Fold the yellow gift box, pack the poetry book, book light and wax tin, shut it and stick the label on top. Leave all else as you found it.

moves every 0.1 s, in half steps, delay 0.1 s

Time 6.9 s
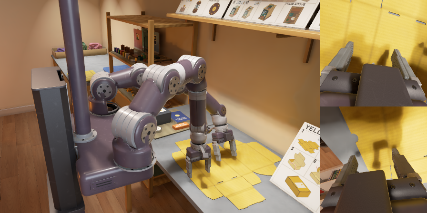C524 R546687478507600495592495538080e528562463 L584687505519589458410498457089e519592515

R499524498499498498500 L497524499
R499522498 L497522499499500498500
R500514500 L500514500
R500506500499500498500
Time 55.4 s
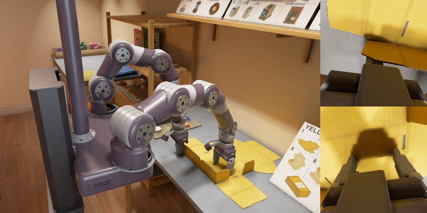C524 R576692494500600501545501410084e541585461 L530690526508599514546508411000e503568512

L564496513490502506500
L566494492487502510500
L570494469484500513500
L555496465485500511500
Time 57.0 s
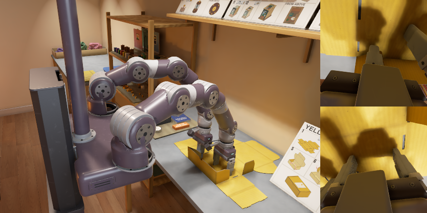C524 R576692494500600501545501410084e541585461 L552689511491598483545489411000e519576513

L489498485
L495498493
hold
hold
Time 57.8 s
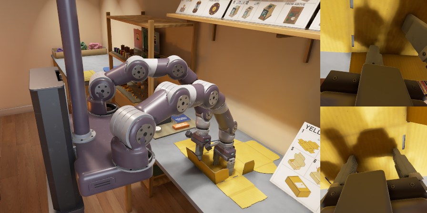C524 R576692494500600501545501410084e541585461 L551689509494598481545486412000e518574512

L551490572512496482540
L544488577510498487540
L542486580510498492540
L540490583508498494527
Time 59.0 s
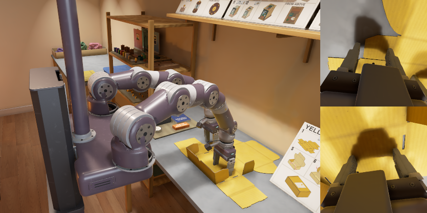C524 R576692494500600501545501410084e541585461 L574691547510599496545492411060e517594528

L502506499
hold
hold
L501500497
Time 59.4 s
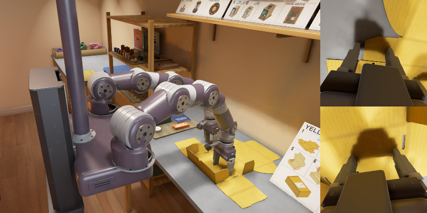C524 R576692494500600501545501410084e541585461 L574693547510599497545493411060e517596527

R500522500 L501498493
R498522501 L505496487
R497522503 L508498484
L509500485
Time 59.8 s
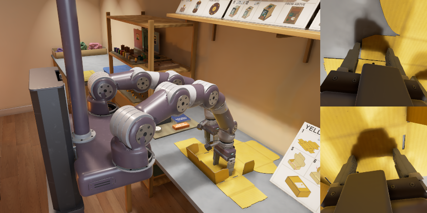C524 R576692494500600501545501410084e541585461 L575692545510599497545492411060e517595527

L507500486
L508500488
hold
R496522502 L507498491
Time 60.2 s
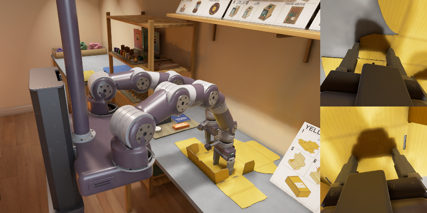C524 R576692495500600501545501411081e541585462 L575692544509600498545494411063e518595525

L505494491497500499507
L503490490
L504486490
L505480487
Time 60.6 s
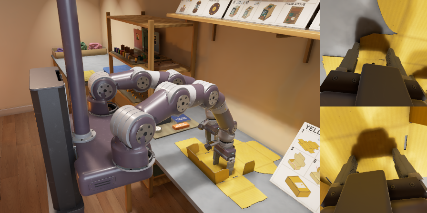C524 R576692495500600501545501411083e541585462 L576691544510600498544494411063e518593525

L507474484
L510472481
L511472478
R498522496 L508482482
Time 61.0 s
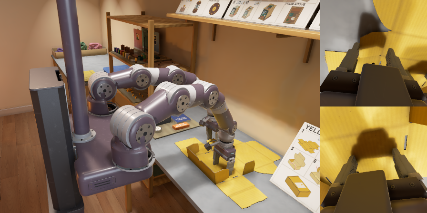C524 R576692495500600501545501411083e541585462 L577685542509600498544494411061e518588524

R500522494
hold
hold
L502500499
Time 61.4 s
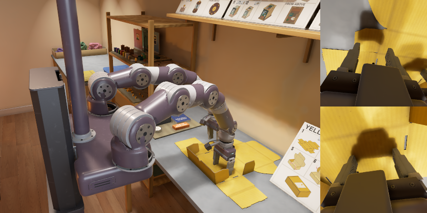C524 R576692495500600501545501411083e541585462 L577683541510599496545492411060e518586523

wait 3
L504500498
L506502498
hold
hold
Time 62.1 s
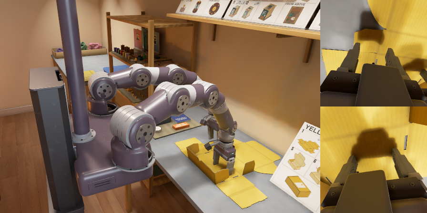C524 R576692495500600501545501411083e541585462 L578683541510599496545492411060e518587523

hold
L486512525
R500522494 L476526547
L482536535
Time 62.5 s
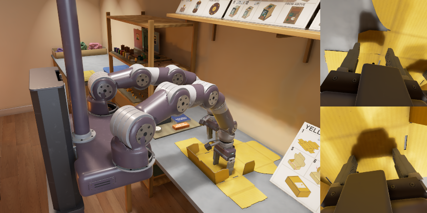C524 R576692495500600501545501411083e541585462 L576685544510599496545492411060e518588525

L495538515
L502528499
L506514489
R498522496 L511506478
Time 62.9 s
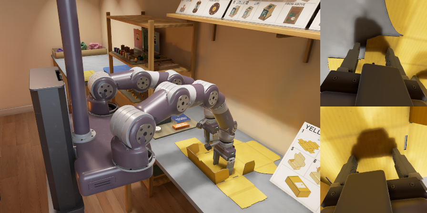C524 R576692495500600501545501411083e541585462 L574692547510599496544492411060e517595528

R497522497 L514502475
R497522499 L510498483
L506494489
L504490490
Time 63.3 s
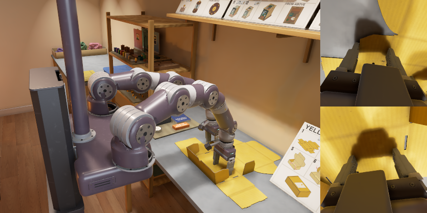C524 R576692495500600501545501411083e541585462 L576692544509600497545493411063e518596525

L504488490
L506482489
L509476485
L510472481
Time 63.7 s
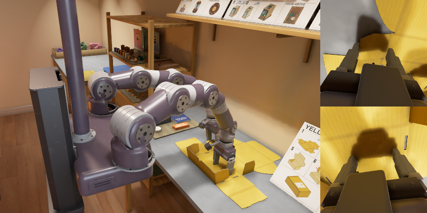C524 R576692495500600501545501411083e541585462 L576688544509600498545494411063e518592525

L511474478
L508486484
hold
R498522494
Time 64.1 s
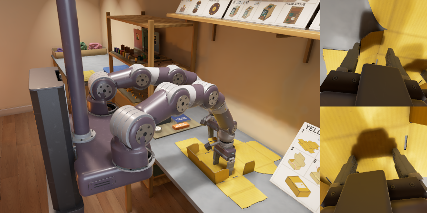C524 R576692495500600501545501411083e541585462 L578683541510600497544493411061e518587523

hold
R499522492
hold
hold
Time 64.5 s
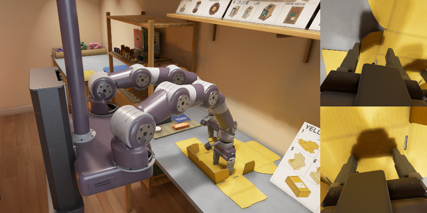C524 R576692495500600501545501411083e541585462 L578684541510599497544493411061e518587523

L485496537506500504500
L468496574514502507460
L468506574510502504460
L474516554505500502467
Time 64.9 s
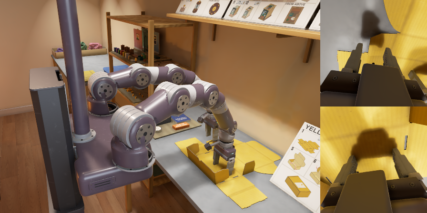C524 R576692495500600501545501411083e541585462 L573683551507600502544499410034e517587526

L485512528
L497504508
L500500500500500500500
L502498499500500500483
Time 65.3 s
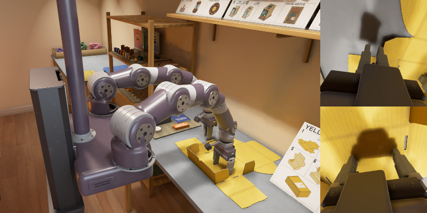C524 R576692495500600501545501411083e541585462 L571686556506600503544500410017e516589530

hold
L501502497
L501514497
L503524497
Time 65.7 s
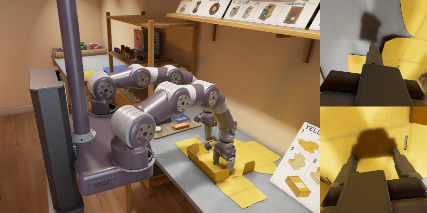C524 R576692495500600501545501411083e541585462 L571686556507600503544500410000e515589530

L503530497
L502528495
L507516486503500497500
L511502480504500494500
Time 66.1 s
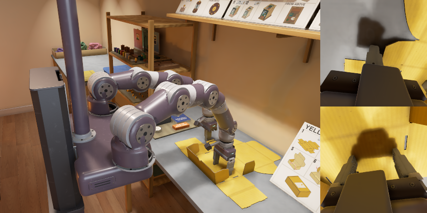C524 R576692495500600501545501411083e541585462 L571692555507600503544500410000e516595530

L510488481502500495500
L507478484
L510470481
L514466475
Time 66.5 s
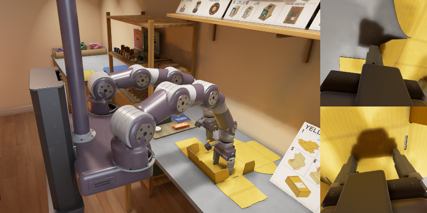C524 R576692495500600501545501411083e541585462 L573689552510599505544500410000e516591528

L519466462
L524468449
L532472435495500498500
L538478428489500494500
